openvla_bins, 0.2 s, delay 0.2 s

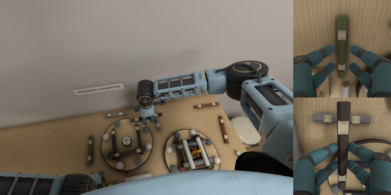R -2 99 678, 1 55 84, 26 81 -53, 12, tips 18 -13 131, 19 16 131, -19 15 131, -19 -14 130. L -195 369 546, 0 55 84, -15 -83 54, 26, tips 18 21 131, 19 -21 131, -19 -21 131, -19 21 131. Base. Camera 1463, 0 -55 -84

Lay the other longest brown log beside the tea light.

101 142 126 128 130 132 0 128 128 128 128 128 128 128 128 128 128 128 128 128 128 128 128 128 128 58 128 128 128 128 128 128 128 128 128 128 128 128 128 128 128
